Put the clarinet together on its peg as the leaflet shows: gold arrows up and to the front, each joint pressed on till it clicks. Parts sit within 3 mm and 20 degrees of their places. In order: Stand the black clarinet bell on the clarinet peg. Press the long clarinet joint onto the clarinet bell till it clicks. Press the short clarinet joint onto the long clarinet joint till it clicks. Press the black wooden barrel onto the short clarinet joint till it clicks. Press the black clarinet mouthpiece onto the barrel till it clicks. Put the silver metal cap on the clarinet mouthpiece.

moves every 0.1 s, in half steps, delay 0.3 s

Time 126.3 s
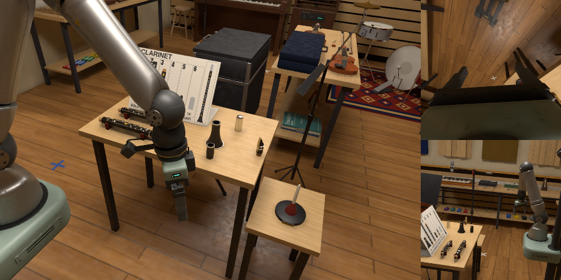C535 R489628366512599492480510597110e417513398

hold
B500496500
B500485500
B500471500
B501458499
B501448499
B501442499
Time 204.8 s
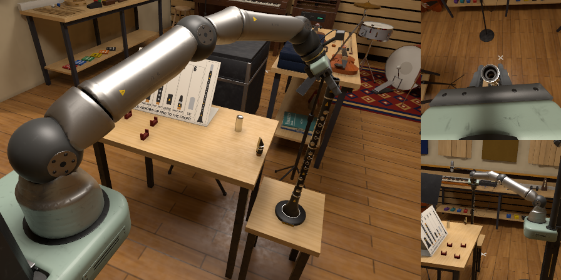C535 R608595456567572481473500404031e494549417

R501510498
R500502500
R500496500
R500490500
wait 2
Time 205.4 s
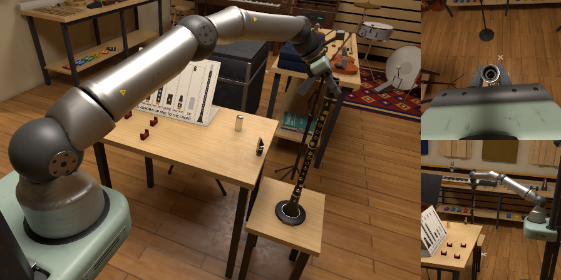C535 R608595456566572481473500404031e494549416

hold
hold
R498500499
R498504499
R497504501
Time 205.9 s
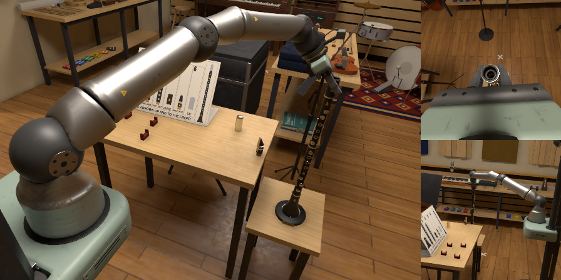C535 R608594456566572481473499404031e495549416

R499502502500500500522
hold
hold
hold
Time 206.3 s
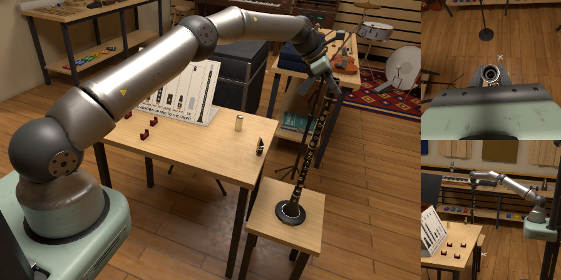C535 R608595456566572481473499404031e494549416

R498500499
R490498501
R480494506
R461490511
R447488515
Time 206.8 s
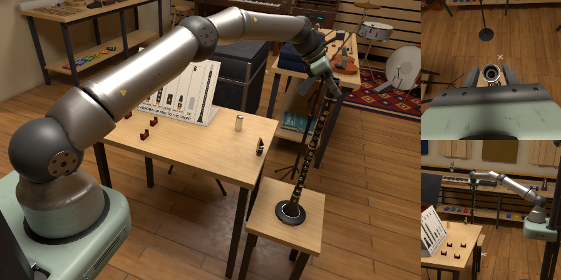C535 R608595456566572481473499404053e495549416

R439494517499492497500
R441508516499482497500
R451530512499466495500
R465554507498452492500
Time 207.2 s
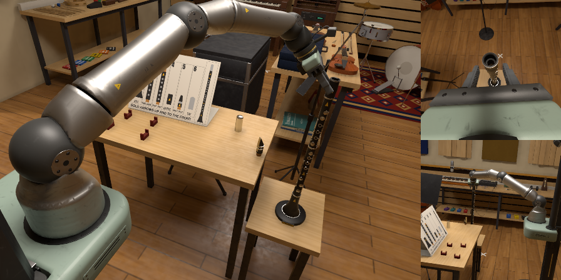C535 R600593459567572481473500404053e487541419

R474572505499442490500
R476580504502436489500
R476582504503434490500
R476584504503432490500
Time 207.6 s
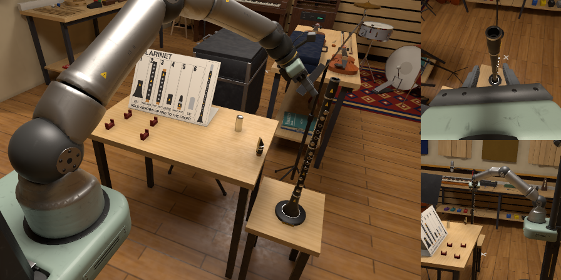C535 R589601462573568501503499400053e473527418

R476584504506432490500
R475584503508432491500e569530471
R470584503509432494500e575544473
R468584502509432494500
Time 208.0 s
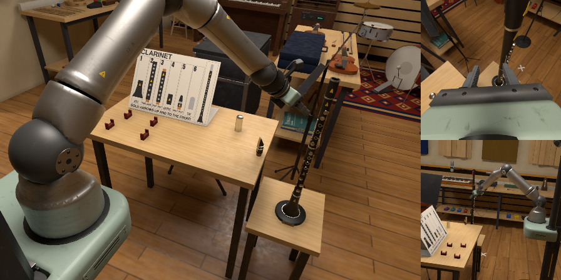C535 R584617462570563534545499411053e477525414

R472578500508432495500
R476570497507432497500
R481556493502432501500
R483544490496432502503
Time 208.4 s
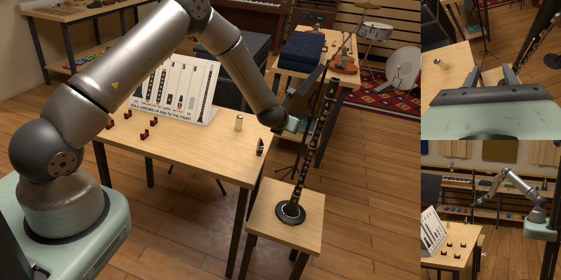C535 R577635463547556568583499444053e492534409

R488534488493434500500
R492530490491440499500
R493528496491452499500
R492524502494466499503
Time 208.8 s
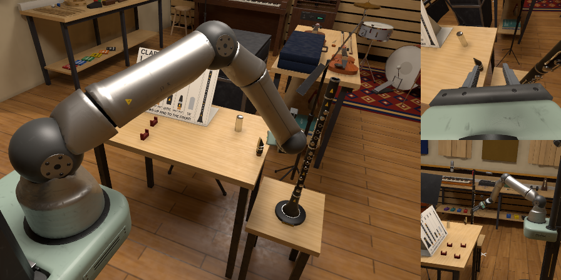C535 R572649462502556583600499498053e508554403

R493518508497482498503
R497512510498492499496
R498506508
R501500503
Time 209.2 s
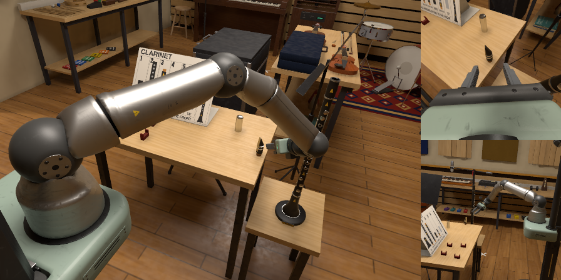C535 R570654461477560576596500529056e512565402

hold
hold
R499506506
R496512514
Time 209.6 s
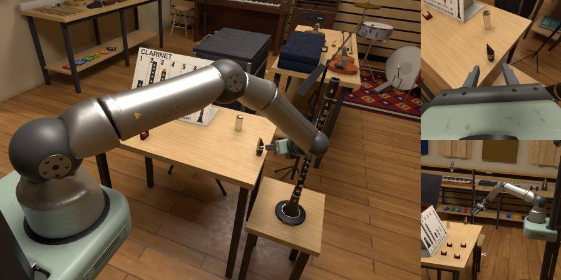C535 R569655462474561575595500533052e512568403

R491522527
R486532538
R483540551
R480544556500500500503
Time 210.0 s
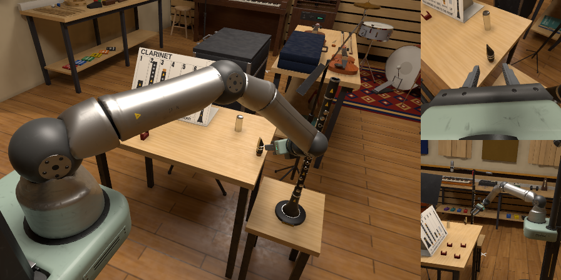C535 R569657464475561575595500532052e512569403

R481544554
R482542552500500500494
R483538548
R485534540500502500497
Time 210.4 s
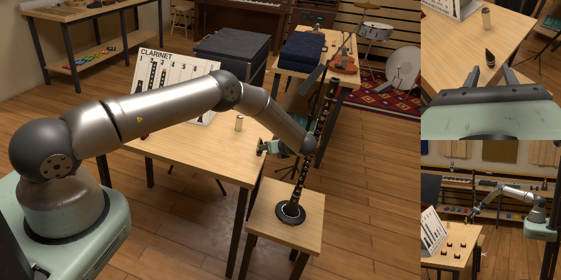C535 R565666476474561575595500533055e510580408

R490526532
R493518524
R496510514
R499506506
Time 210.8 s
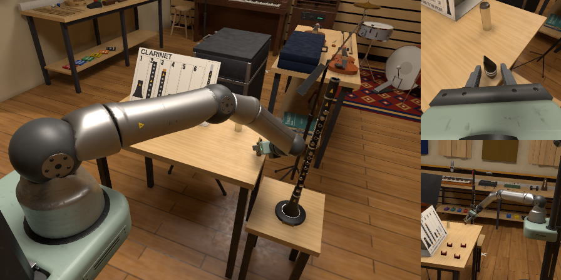C535 R562673484474561575595500532044e508587410

hold
R500500500
R500500500500500500460
R500500500500500500460
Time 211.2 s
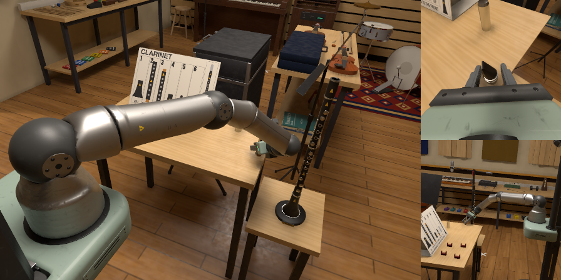C535 R561676488475561575595500532044e507591411

R501500498500500500470
hold
R500500500
R500498500
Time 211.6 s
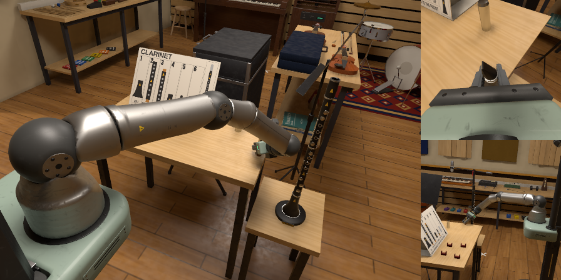C535 R561676488475561575595500532025e507591411

R500494500
R500484500
R500474500
R500462500
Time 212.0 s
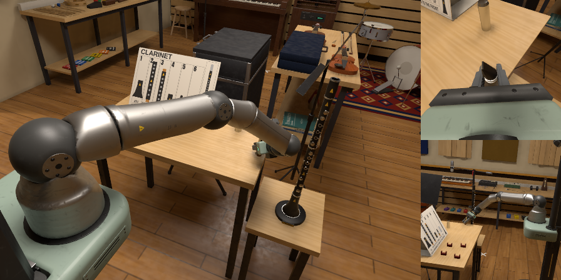C535 R561676488475561575595500532025e507591411

R500452500
R497450501
R497454501
R500466500
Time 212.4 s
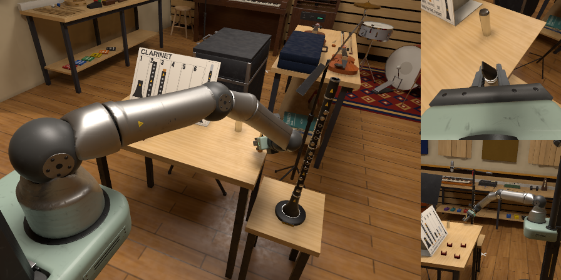C535 R561669488475561575595500532025e507585412

R500480500
R500492500
hold
hold
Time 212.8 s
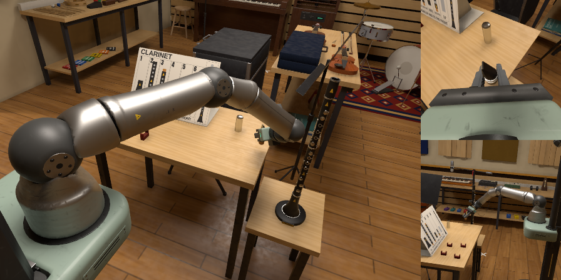C535 R560661488475561575595500532025e506576413

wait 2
R503488499502506501500
R507472500502516501500
R514444499503530499500
R523420497503546499500
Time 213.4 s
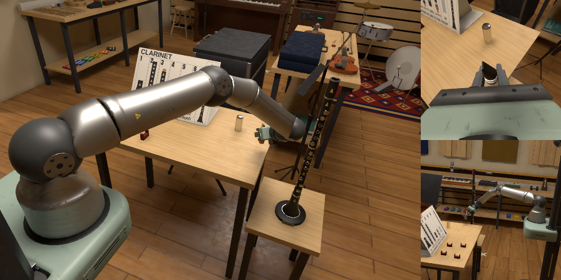C535 R561660488475561575595500532025e506576413

R529398494504556500500
R532388494504564500500
R532384489503568499500
R531384488504568498500e424396498
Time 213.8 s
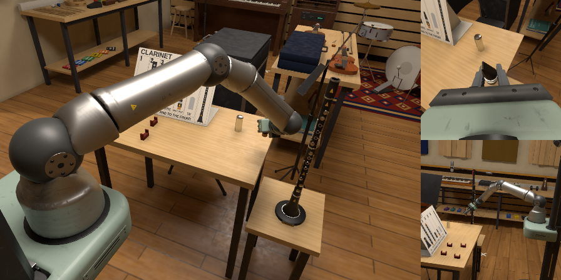C535 R565646488497559581600500504025e499552414

R534384486504568498500e423414500
R536388482504568498500e425430501
R541392475501568498500e431446503
R546400470500568500500
